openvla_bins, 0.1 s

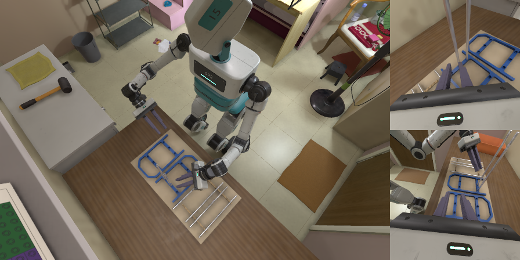R -183 -3 1092, 57 76 30, -69 65 -32, 34. L -82 271 1027, -73 40 56, -13 -88 46, 23. Base. Camera 1162, 1 -42 -91

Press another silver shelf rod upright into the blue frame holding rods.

128 128 128 128 128 128 68 131 131 129 107 139 140 46 128 128 128
